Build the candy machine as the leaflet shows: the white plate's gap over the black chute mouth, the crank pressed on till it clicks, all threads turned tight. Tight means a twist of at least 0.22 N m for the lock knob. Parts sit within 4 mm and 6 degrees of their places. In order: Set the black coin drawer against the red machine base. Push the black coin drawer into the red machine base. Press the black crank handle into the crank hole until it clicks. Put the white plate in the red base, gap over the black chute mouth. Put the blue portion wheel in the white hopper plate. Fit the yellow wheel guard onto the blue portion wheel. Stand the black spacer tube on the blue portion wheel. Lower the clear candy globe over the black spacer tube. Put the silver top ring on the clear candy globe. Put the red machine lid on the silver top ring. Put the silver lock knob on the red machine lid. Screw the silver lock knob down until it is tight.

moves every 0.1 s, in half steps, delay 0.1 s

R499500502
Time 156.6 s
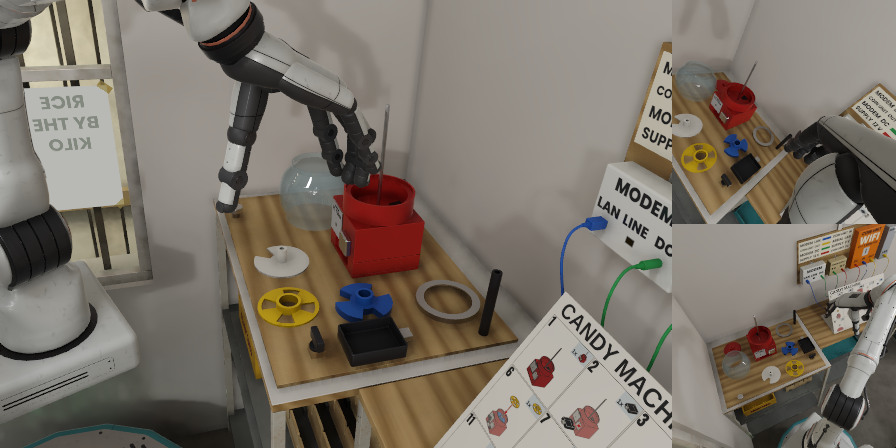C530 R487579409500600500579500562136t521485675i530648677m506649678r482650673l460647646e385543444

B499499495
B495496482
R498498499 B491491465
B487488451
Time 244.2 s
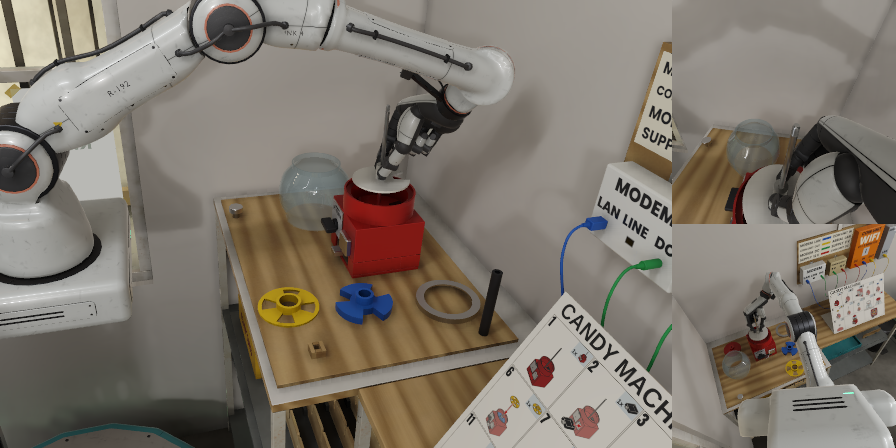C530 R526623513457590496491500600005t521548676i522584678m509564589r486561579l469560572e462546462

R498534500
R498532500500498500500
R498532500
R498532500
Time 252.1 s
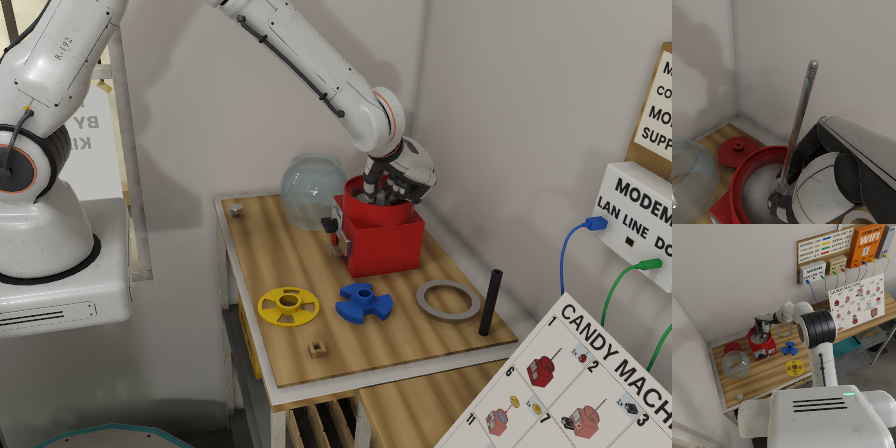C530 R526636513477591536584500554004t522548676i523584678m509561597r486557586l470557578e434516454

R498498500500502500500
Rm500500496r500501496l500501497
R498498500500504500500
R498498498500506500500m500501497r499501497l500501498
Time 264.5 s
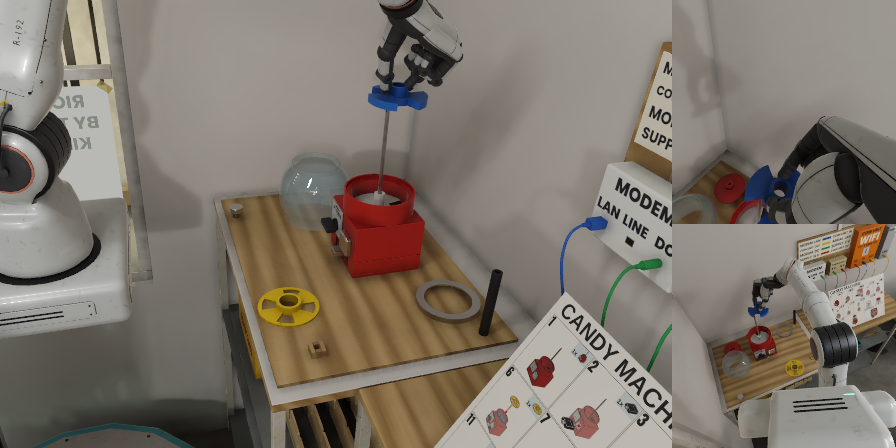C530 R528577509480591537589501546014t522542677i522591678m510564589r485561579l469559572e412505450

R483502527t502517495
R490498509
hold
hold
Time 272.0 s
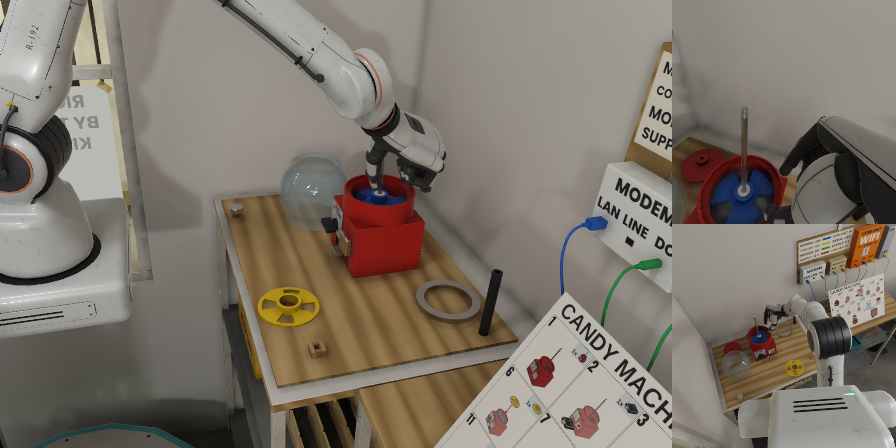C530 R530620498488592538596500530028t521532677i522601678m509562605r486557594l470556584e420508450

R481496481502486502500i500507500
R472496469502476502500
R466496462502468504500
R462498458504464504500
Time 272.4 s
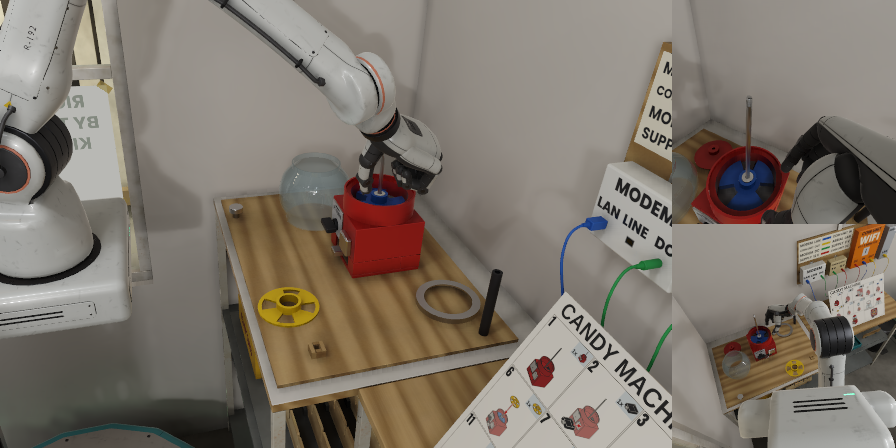C530 R525619492481591537589501545039t521525677i522608678m509562606r486557594l470556584e421508447

R458500456504462504500
R458508458502462506500
R458514460502460506500
R460522462502460504500
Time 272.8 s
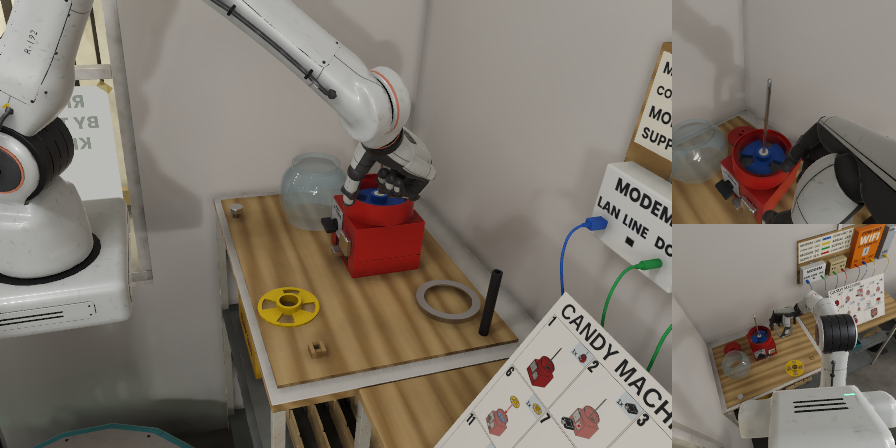C530 R515621483469590531573501568039t521525677i522608678m509562606r486557594l470556584e426511443

R460530464502462502500
R460538468502462502500
R460546470500462502500
R461552474500462502500
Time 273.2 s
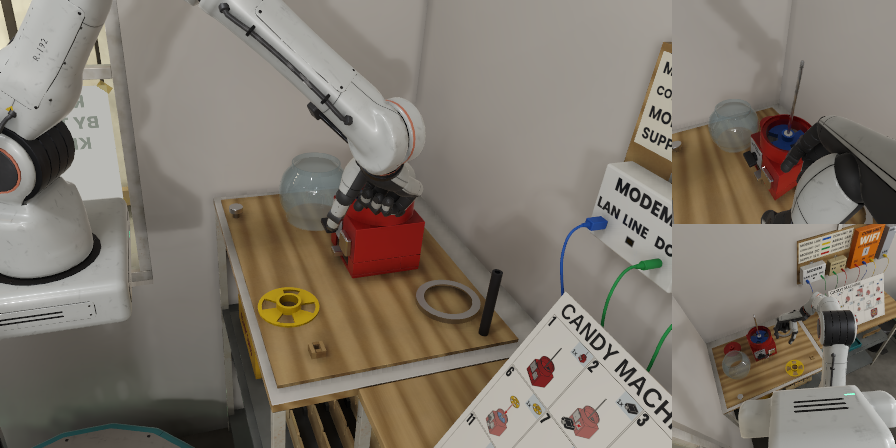C530 R507629475462590523552500586039t521525677i522608678m509562606r486557594l470556584e433515440

R461560476500460502500
R461568478500462500500
R461574478500462498500
R463574480498464498500
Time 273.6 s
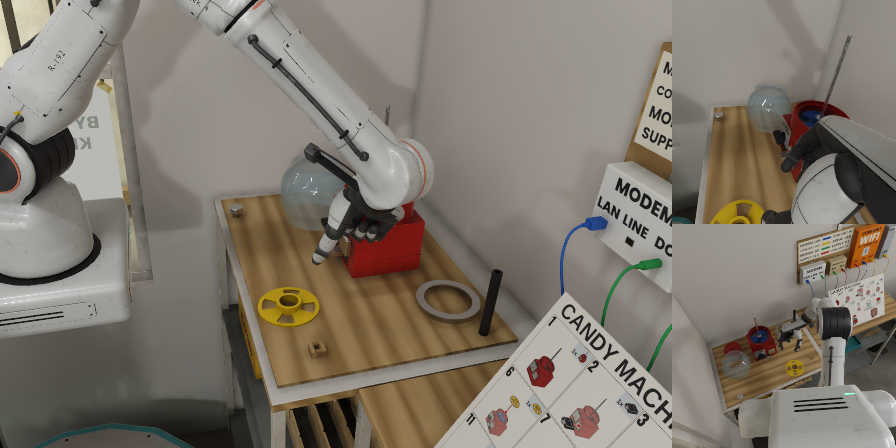C530 R498644470458590511525499597039t521525677i522608678m509562606r486557594l470556584e442522439

R467568484498466498500
R473550487500474498500
R479534491500482498500
R490516495
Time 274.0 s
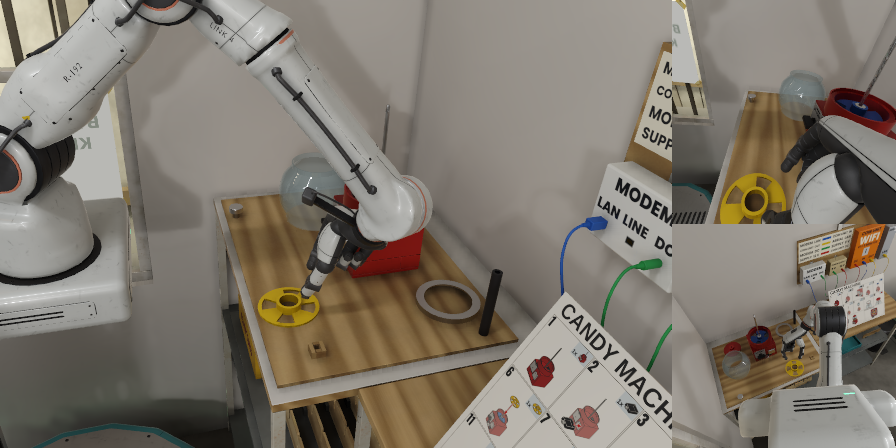C530 R493655466458591503505499600039t521525677i522608678m509562606r486557594l470556584e449527439

hold
hold
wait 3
R498498502
hold
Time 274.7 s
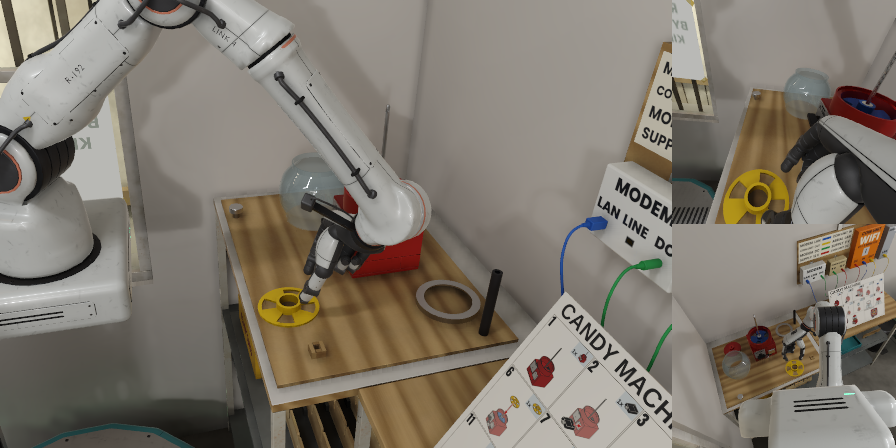C530 R493656466458591502504500600039t521525677i522608678m509562606r486557594l470556584e449528439

hold
hold
R484506501
R472516500
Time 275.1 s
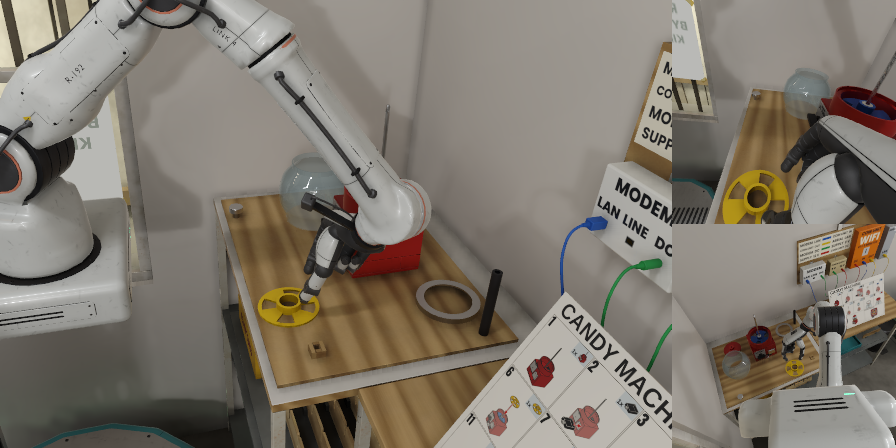C530 R492657466458591502504500600039t521525677i522608678m509562606r486557594l470556584e449527439

R464524500
R466526500
R474526499
R484526499
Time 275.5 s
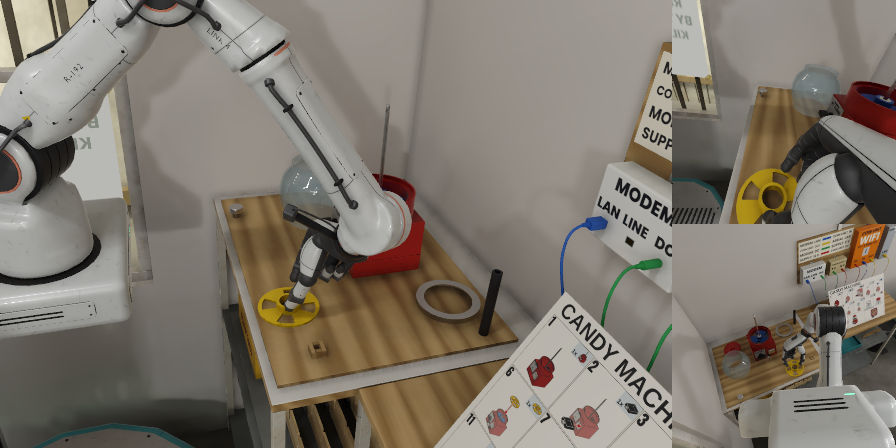C530 R485663466458591502504500600039t521525677i522608678m509562606r486557594l470556584e449527439

R492526498
R496522500
hold
R498502500
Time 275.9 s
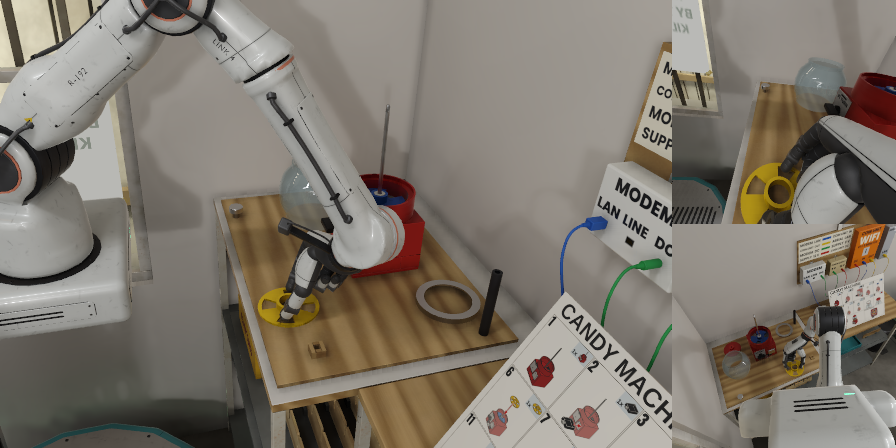C530 R484667466458591502504500600039t521525677i522608678m509562606r486557594l470556584e451530439

R498500498500500500500
hold
Rt500504500i500496500
Rt500510500i500490500
R498500498t500513500i500487500
R498500498t500512500i500488500
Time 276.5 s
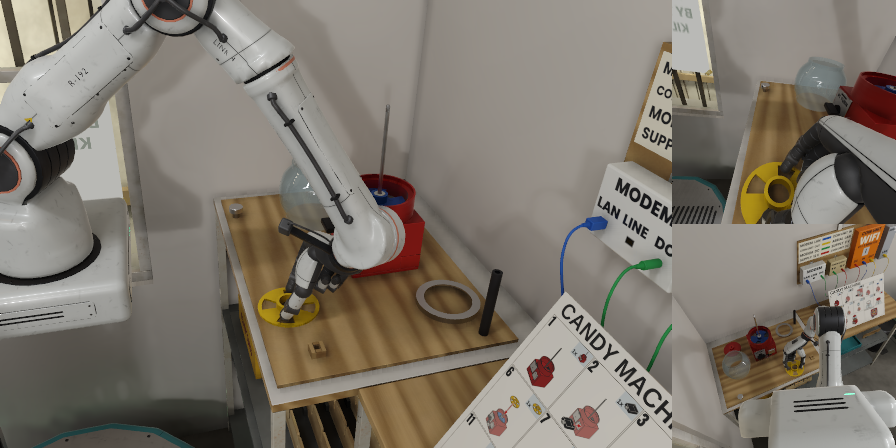C530 R484667466458591502504500600031t522530677i522602679m509562606r486557594l470556584e451530439

Rt500506499i500493498m500500499r500500499
Rt500511497i501487496m500499495r500500496l500500497
Rt501517496i502482495l501500496
Rt500515497i502485497m500500495r500500496l501501496
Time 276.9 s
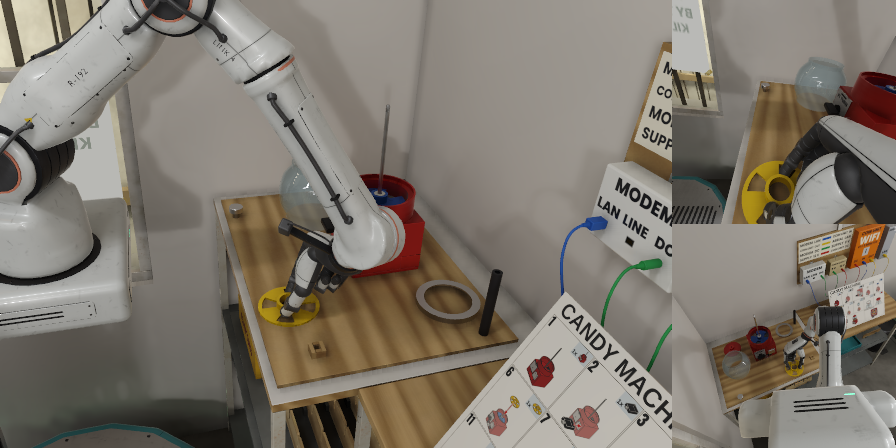C530 R484667466458591502504500600022t522535676i522596678m509562603r486557591l470556583e451530438

Rt500517496i502484496m500500495r500500496l501501496
R498496500r500500496
R498480500t500514497i501487497m500500496r500501496l500501497
R498460502t500512497i501488497m500500496r500501496l500501497
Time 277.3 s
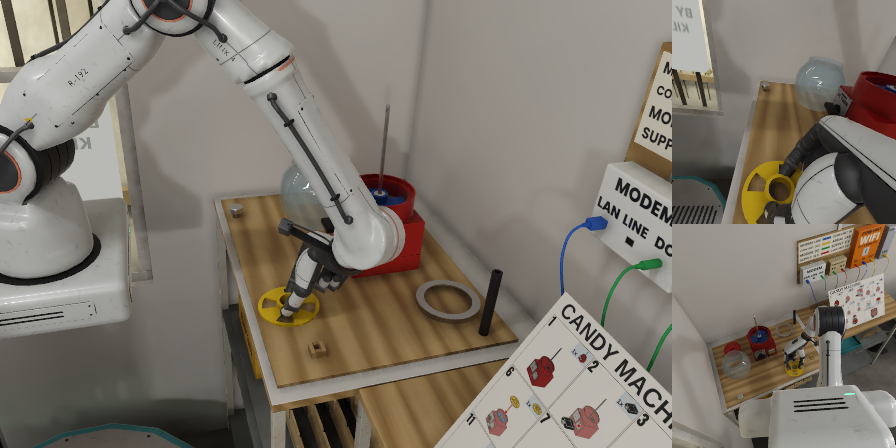C530 R484667466458591502504500600022t522536676i522596678m509562597r486557586l470557578e450529439

R502436508t500510498i501490498m500500496r499501496l500501497
R507418516500502500500t500507499i501494499m500500496r499501496l500501497
R511406525500504500500t500509498i501492498m500501496l500501497
R514402531500506502500t501511498i502490498r500502498l500501498
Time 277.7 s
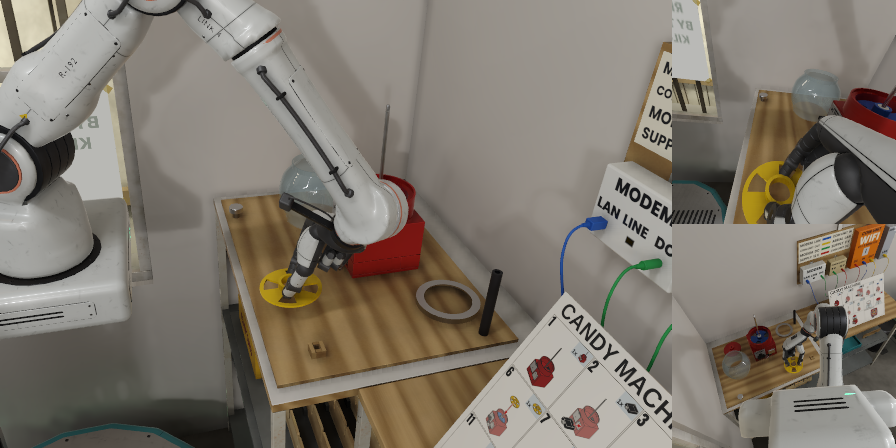C530 R486652468459591502505500600023t521535677i521596678m509562592r486558582l469558574e441521441

R516398535500506502500t501513497i502488497m500502498
R516400535500506502500t501514497i502486497r500502499
R518400537500508502500t501516496i501485496r499502499
R522404537500508502500i502484496
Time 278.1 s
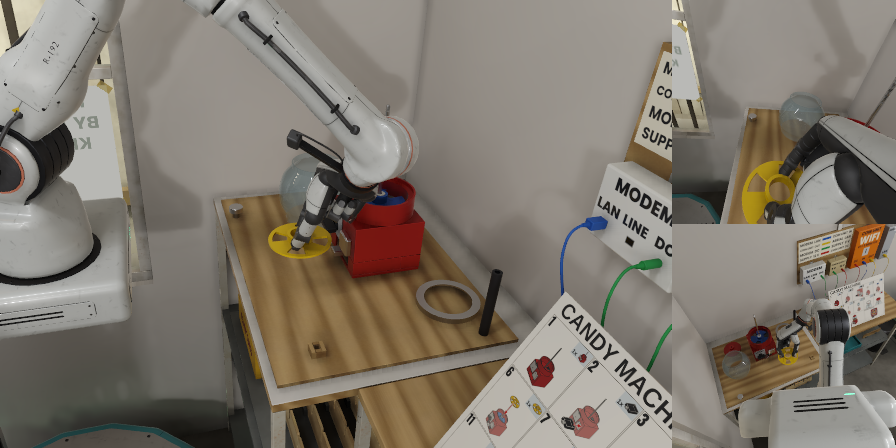C530 R489630476458591504510501599023t521536676i522596678m509564589r486560580l469559573e432514444

R526404539502508500500t501516496
R530406538502508500500
R534410540502510502500
R538412542500512502500
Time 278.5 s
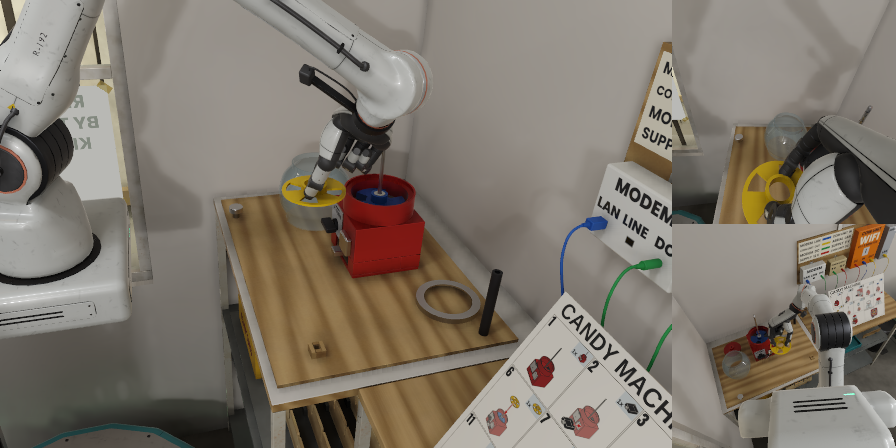C530 R496610485459591507516500599023t521536676i522596678m509564589r485561580l469559573e427511447

R540414542500512500500
R542414544502514500500
R546418544502514500500
R546424542502514500500
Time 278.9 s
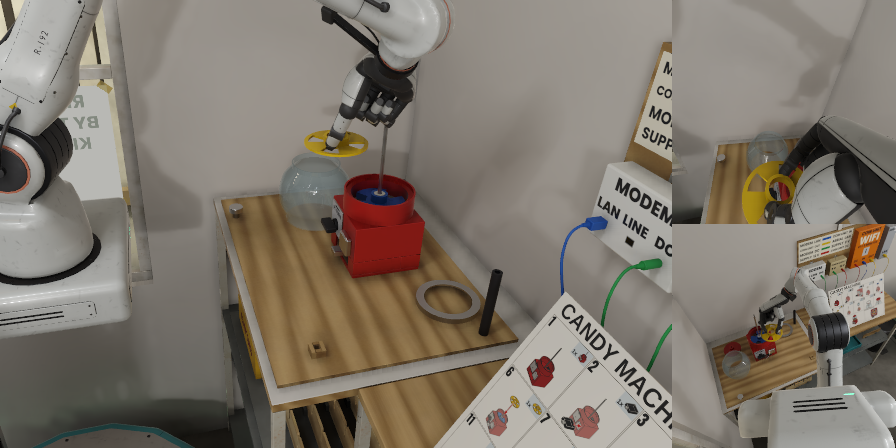C530 R505591495459591510526501597023t521536676i522596678m509564589r485561580l469559573e427511449

R552438539502514500500
R558454539502516498500
R568478536500518498500
R570496532502518498500
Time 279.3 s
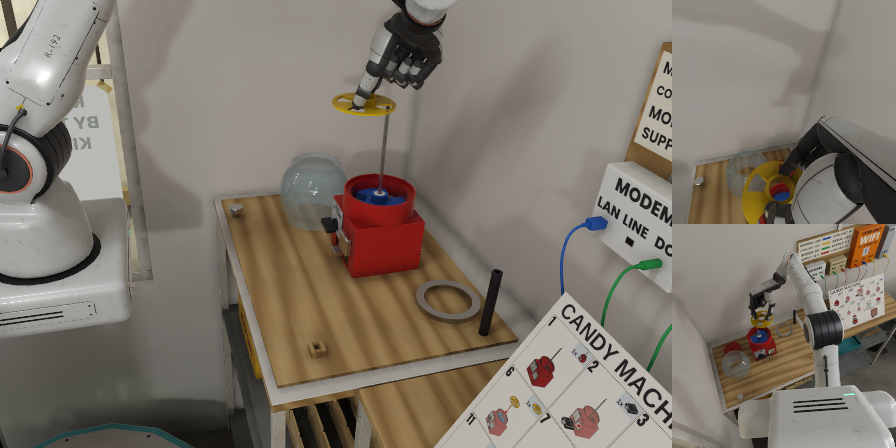C530 R518579504460591515536501593023t521536676i522596678m509564589r485561580l469559573e434516451

R562508531502516498500
R540510528502514498500
R507508524502510498500
R481506517
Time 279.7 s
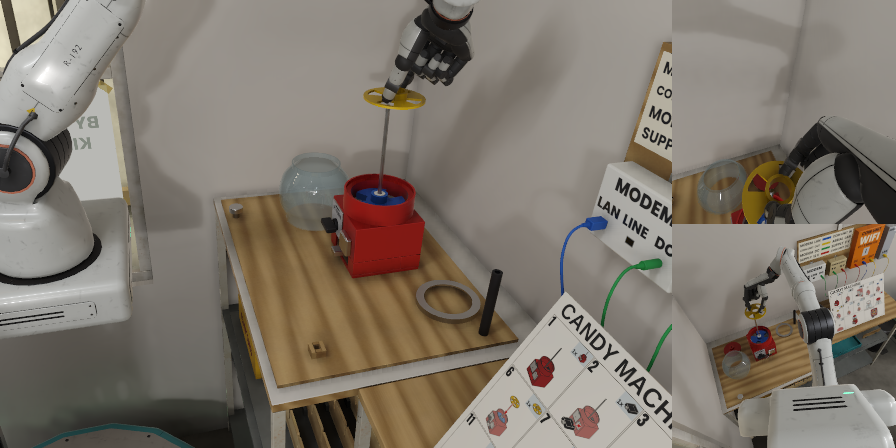C530 R529580511461590519546501589023t521536676i522596678m509564589r485561580l469559573e440519453

R478504509
hold
hold
hold
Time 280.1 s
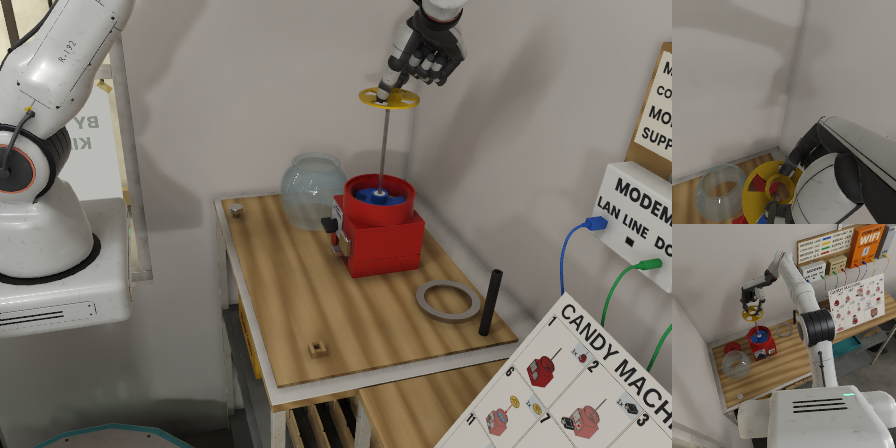C530 R527581513462591520547500588023t521536676i522596678m509564589r485561580l469559573e437518454

hold
hold
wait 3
R496514498498498500500
R494532498496496500500t502516496
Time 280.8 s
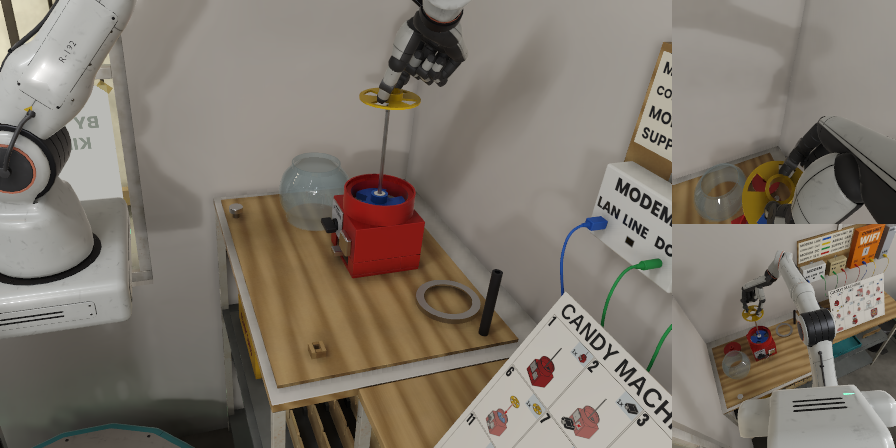C530 R527582513463591520547500589023t521536676i522596678m509564589r485561580l469559573e437518454

R496550498498494500500
R498562500500492500500
R498578500500482500500
R498588502500472500500
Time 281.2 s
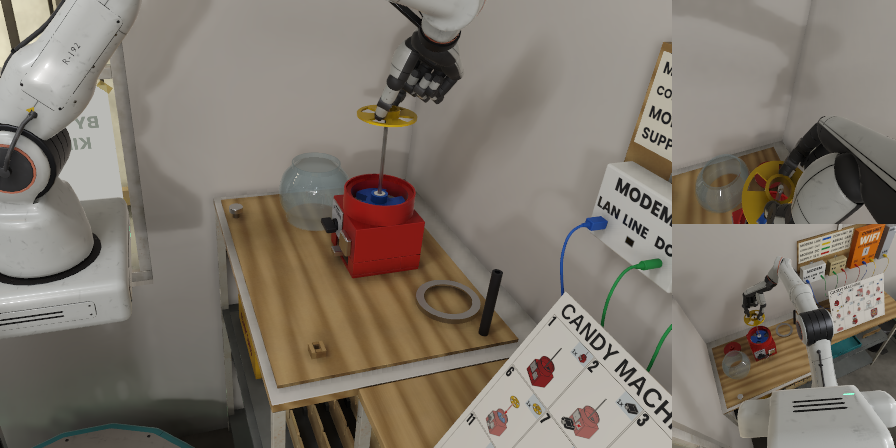C530 R526594513461591516541502591023t522536676i522596678m509564589r485561580l469559573e442521455

R500594502500468500500
R500594502500468500500
R498590502500470500500
R498580502500472500500
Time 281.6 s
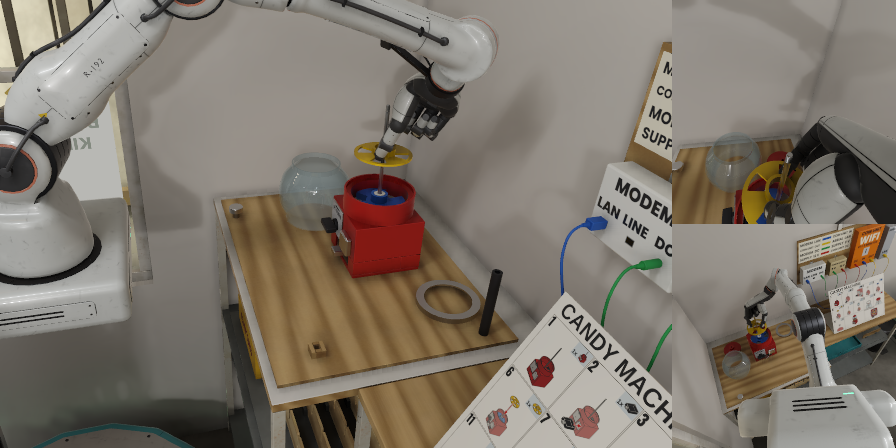C530 R526615513459591506518502598023t522536676i522596678m509564589r485561580l469559573e454533458

R498558502500480500500
R498538500500488500500
R498518498500494498500
R500504498500498498500
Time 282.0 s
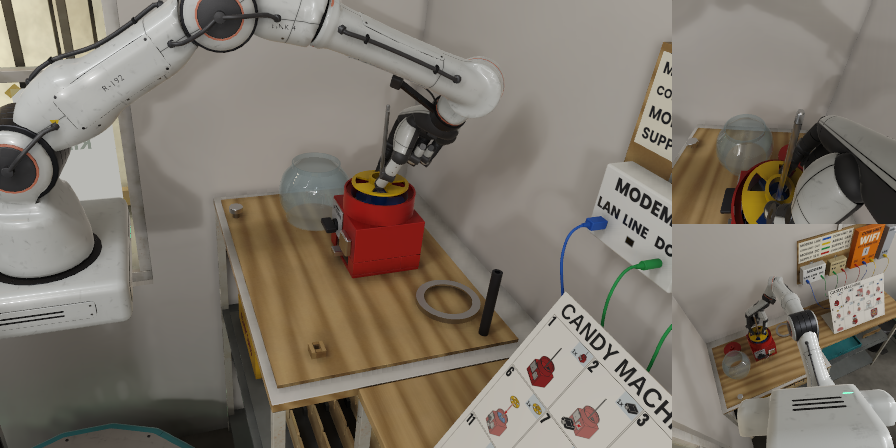C530 R526627514458591500505502600023t522536676i522596678m509564589r485561580l469559573e459540460

hold
hold
R498506498500498500500
R498512496
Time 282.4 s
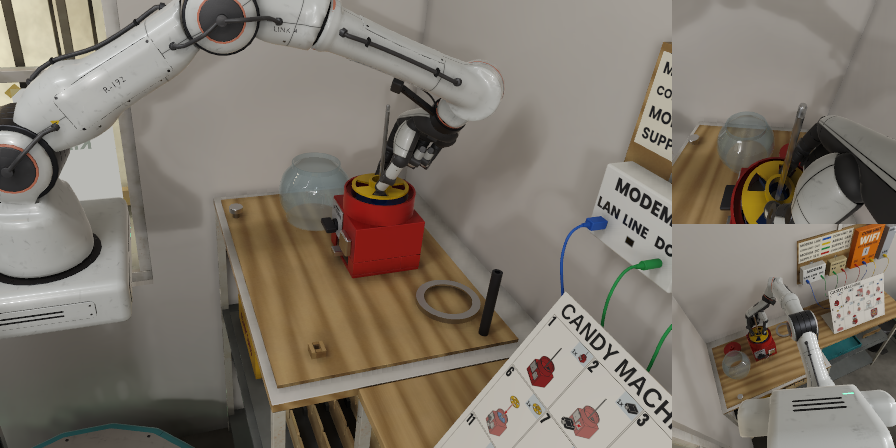C530 R526627513458591500504502600023t522536676i522596678m509564589r485561580l469559573e459541460

R498512496502498500500
R498504496
R498502498
R500504498
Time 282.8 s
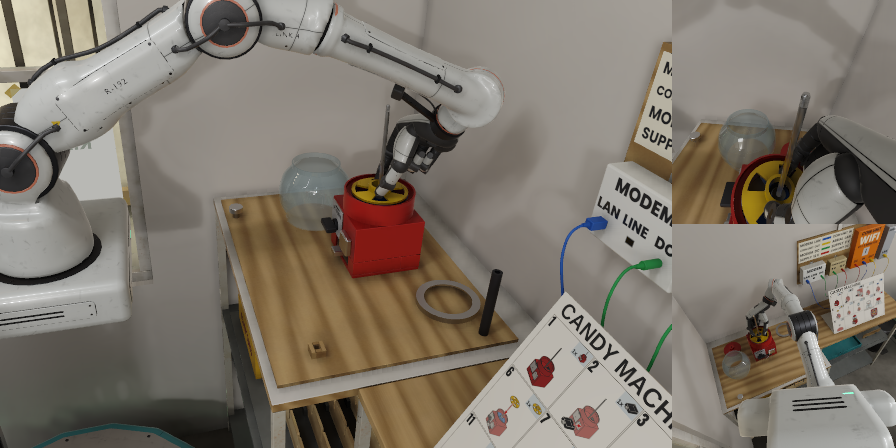C530 R526629513458591500503501600023t522536676i522596678m509564589r485561580l469559573e460542460

R500506500
R498508498
hold
hold
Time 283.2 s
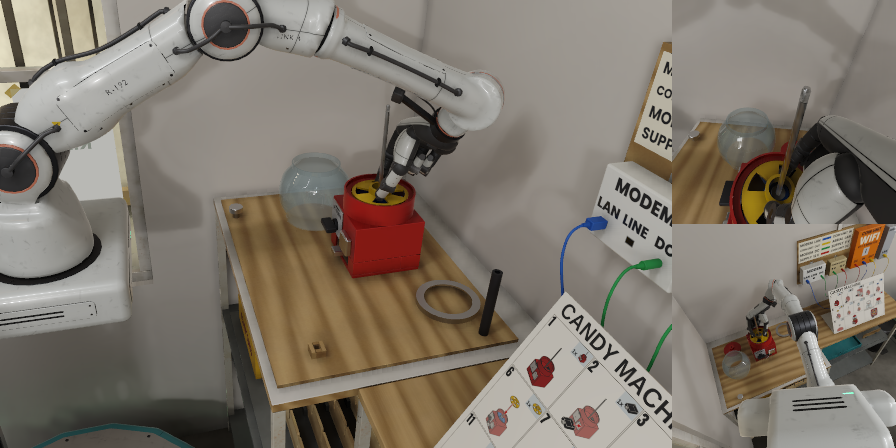C530 R526631513458591500503501600023t522536676i522596678m509564589r485561580l469559573e460542460

hold
hold
R498504500
R498510500
R498512498
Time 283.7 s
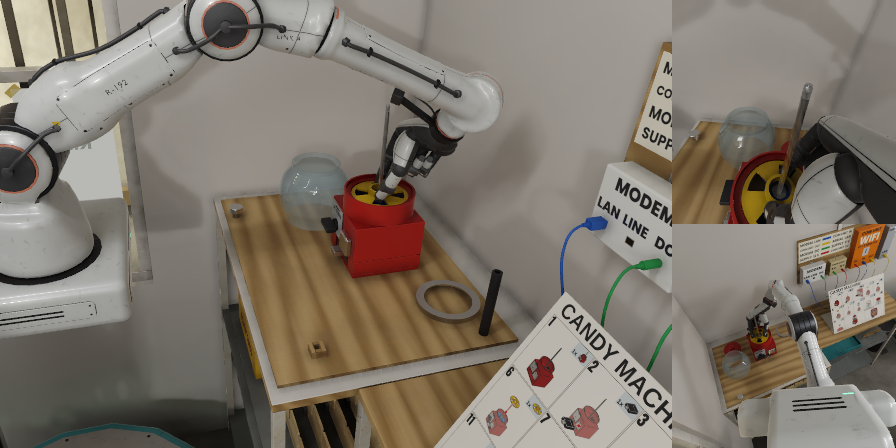C530 R526632513458591500503501600023t522536676i522596678m509564589r485561580l469559573e460543460

R498510498
R498504498500500498500
hold
hold
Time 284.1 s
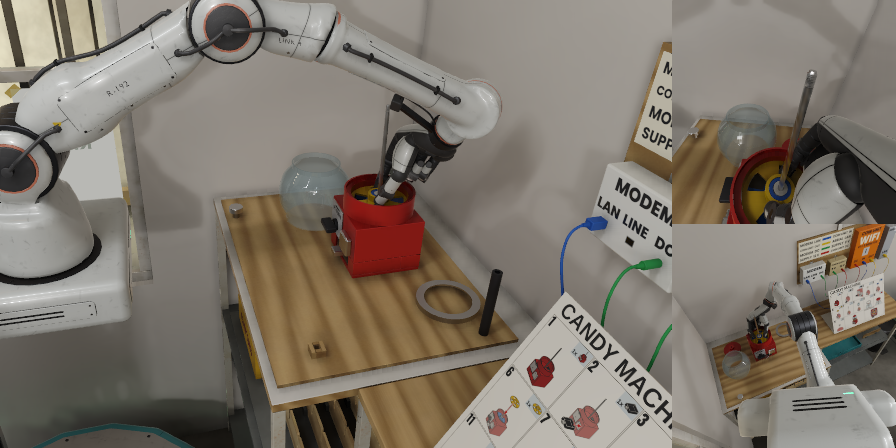C530 R526634513459591500503501600023t522536676i522596678m509564589r485561580l469559573e460543460

hold
Rt500512497i501488497
Rt500504499i500496499
Rt500499500i500501500
Rt500499500
Rt500498500i500502500
Rt500498500i500502500
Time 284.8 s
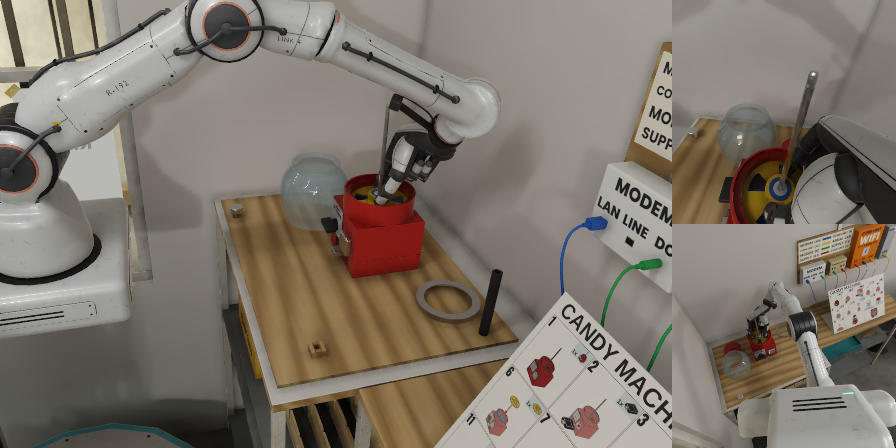C530 R526634513459591500503501600026t522534676i522598678m509564589r485561580l469559573e460543460

Rt500496500i500504500
Rt500497500m500499502r500499501l500499501
Rm500499508r500499502l501497504
Ri500501500m500499508r500497509l501497508
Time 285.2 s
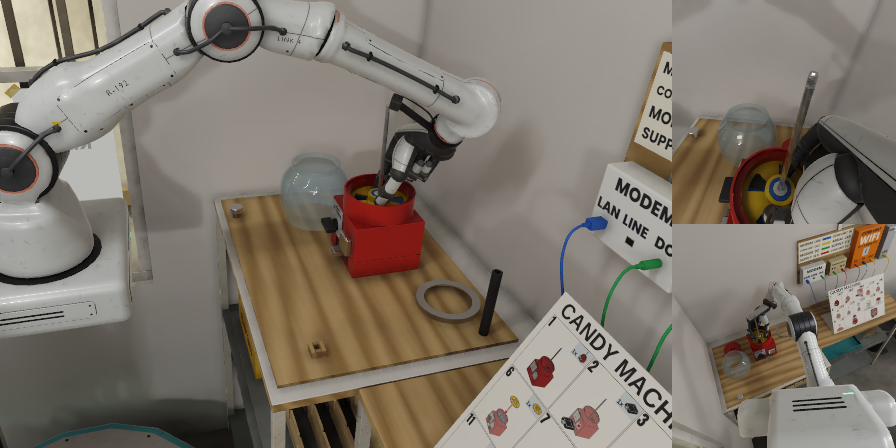C530 R526634513459591500503501600031t522531676i521602678m509563590r486560580l469559573e460543460

Rm500500509r500498506l501500506
Rm500500508r500499504l501499504
Rm500499507r500500503l501500502
Rm499500503l500500502
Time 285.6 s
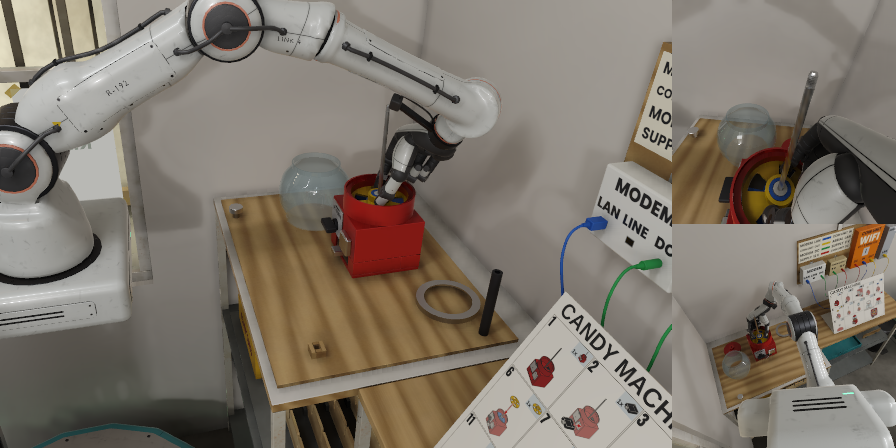C530 R526634513459591500503501600031t522530676i522603678m509563602r486558587l469556580e460543460

Rm499500502r500500503l500500502
R498498498500502500500t500502501i500497500r500500505l501499503
R500490498500508500500t500504501i500495500l501499503
R504482496500514500500m500500501
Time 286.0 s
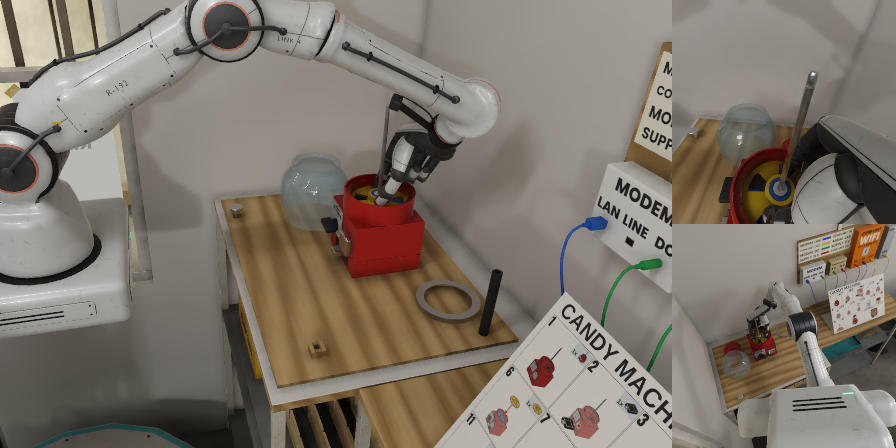C530 R526634513459591500504501600029t522531677i522602678m508562605r486557593l470555584e460542460

R506474494500518500500t499505500i499495500
R506470494500520500500t499505500i499495500
R506470494500522500500t500503499i500497499r500500499
R506472492500524498500t501509498i501491498m500500497r500500497l501501497
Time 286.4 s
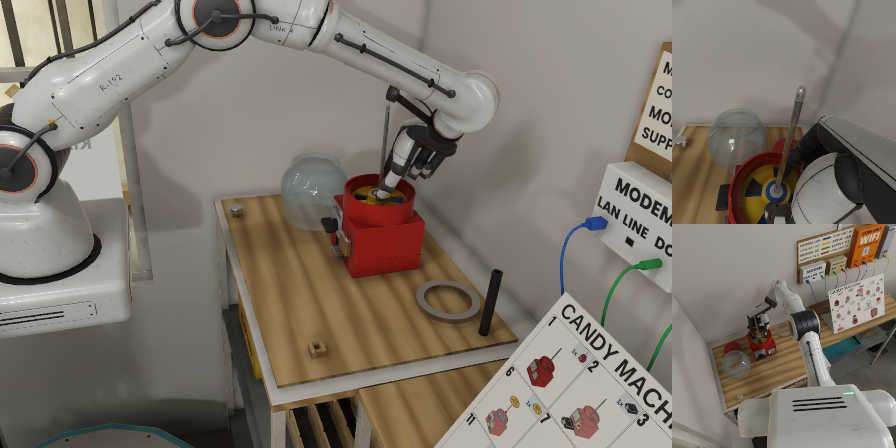C530 R528628512459591506518502598021t521537677i521596678m509562605r486557594l470555585e456536458

R509478485500528498500t500502499i500497499m500500501r500499500l501500500
R513482477500532500500t500506499i500493499m500500498r500500498l500500498
R514484471500536500500t501509498i501490498m500500496r500500496l500500497
R514484471500536498500t501512497i502488497l501501496
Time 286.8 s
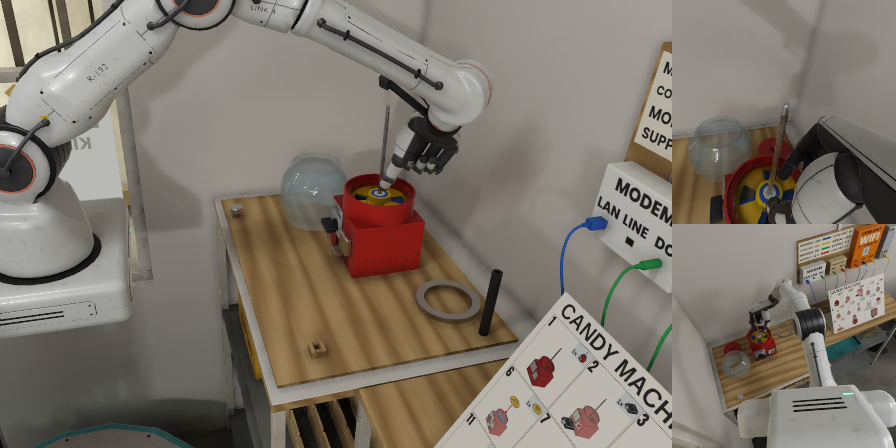C530 R531624509461591515539502592012t522543675i522590677m509562603r486557592l470555583e450529454

R514484469500538498500t500494502i499506502m500500503r500500503l501500502
R514486469500538498500t499489503m500500503r500500503l500500503
R510484461500536498500m499500503r500500503
R505480452500536498500m499500502r500500502l500500501
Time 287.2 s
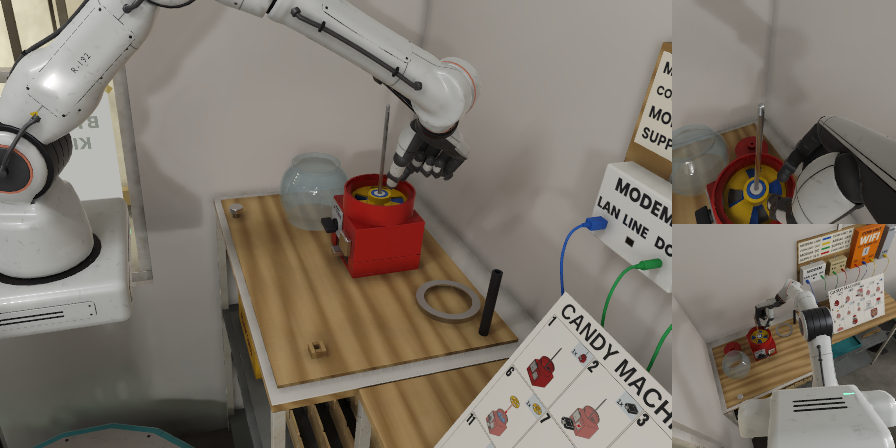C530 R535621503467591525564502577015t522541677i522592678m509562604r486557592l470556583e442521450

R496476432500538498500i500501500l501500501
R489474412500538500500
R489478400500536500500
R492486398500536500500
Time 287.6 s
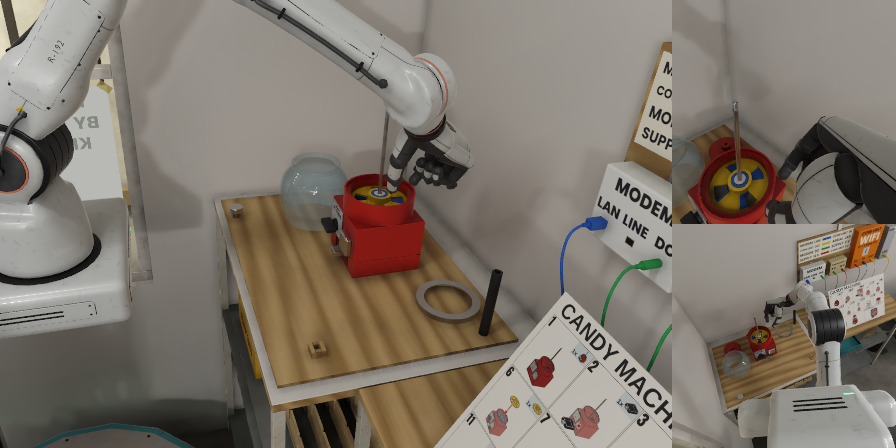C530 R535616488476591535583501555018t521539677i522594678m508561605r486557594l470556584e430513444

R503502406498536500500
R515518411498536500500
R529536416498536500500i501500500m499500500
R538548422498536498500
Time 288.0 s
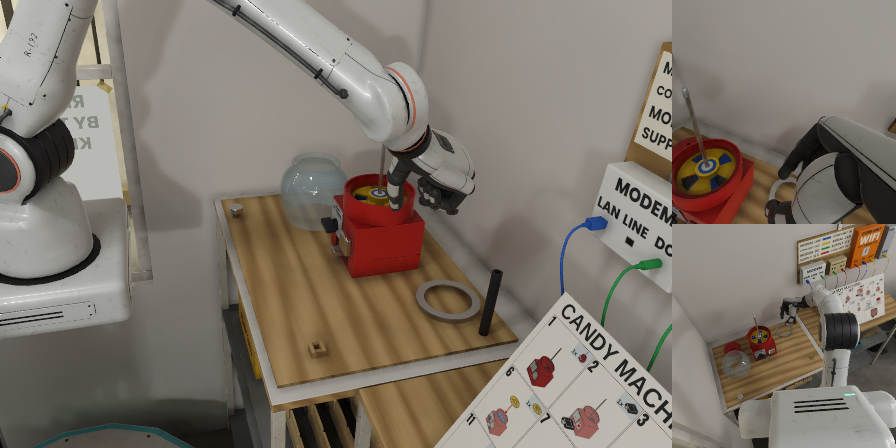C530 R537618467487591540595501530018t521538677i522594678m508561605r486557594l470556584e427511440

R544558427498536498500
R546562431498536498500m499500500
R553568439498534498500i500501500
R557574451498530498500m499500500
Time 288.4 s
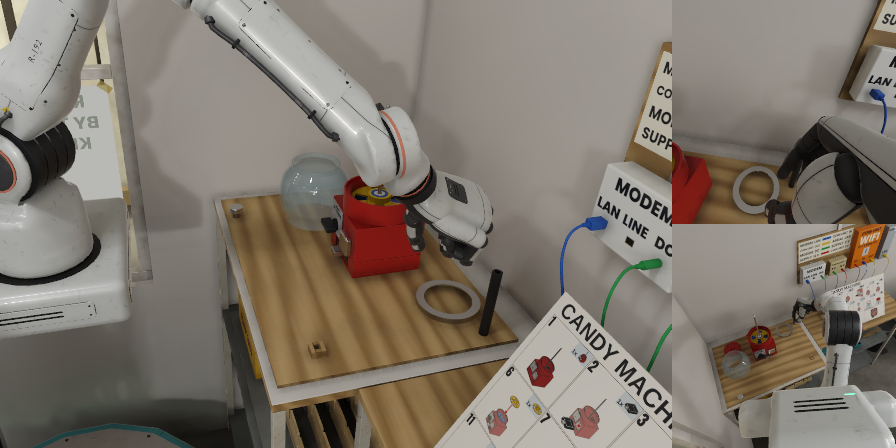C530 R548631452498590542600501503018t521538677i524593678m507562605r486557594l470556585e434516436

R562580467498526498500i501501500
R563582481498524498500
R562578493498518498500
R558572501498514496500i501500500
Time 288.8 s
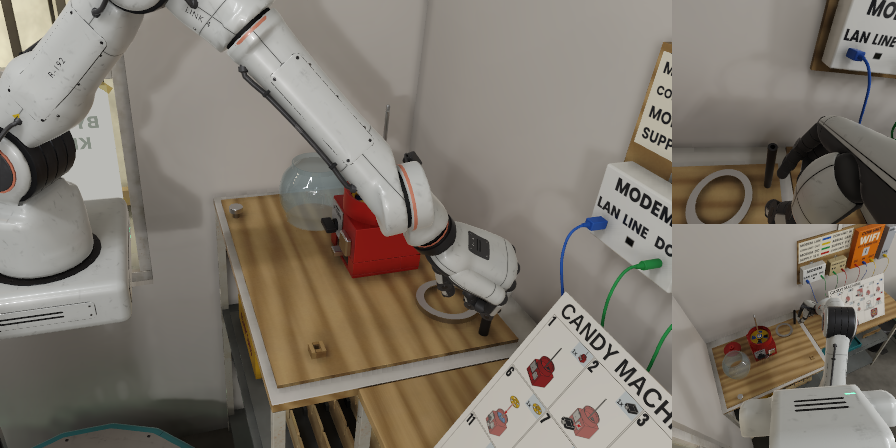C530 R562648445505590542599502485018t521539677i525594678m506562606r486557594l470556585e448527434

R546556505498510496500
R531538508m499500500
R516516507
R506504504500502498500
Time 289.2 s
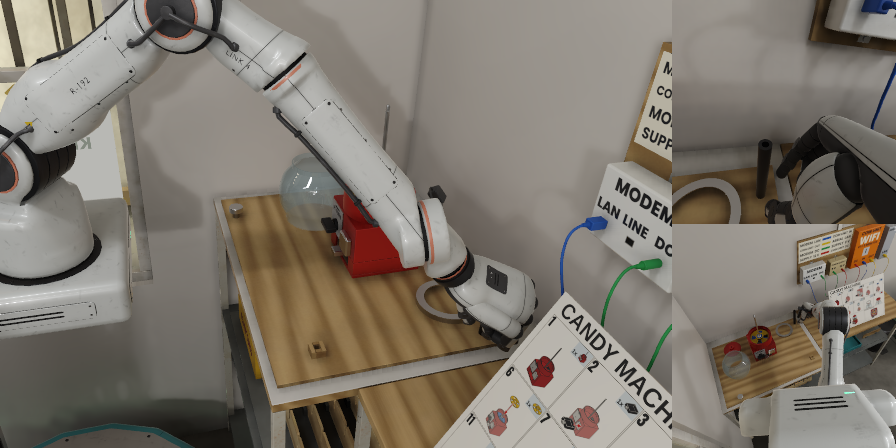C530 R570659445508591542598501479018t521539677i526594678m506562606r486557594l470556585e455535434

R500498502500502498500
hold
hold
hold
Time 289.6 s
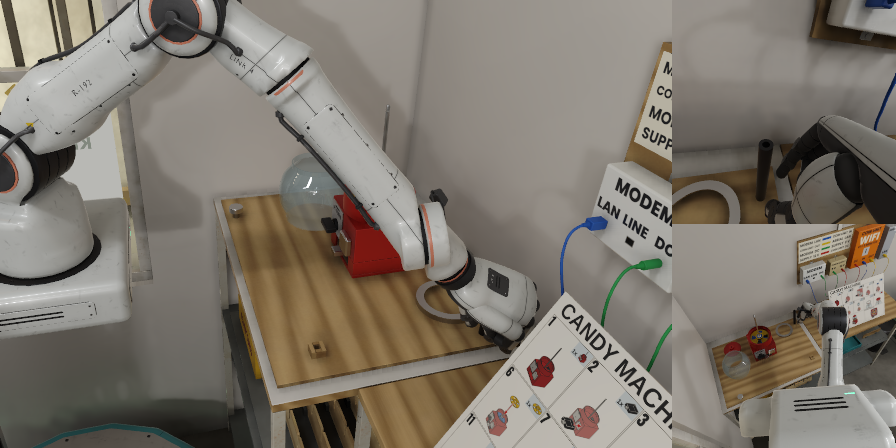C530 R571660445509591541598500478018t521539677i526594678m506562606r486557594l470556585e455535434

hold
R500498502
R500498504
hold
Rm499500500
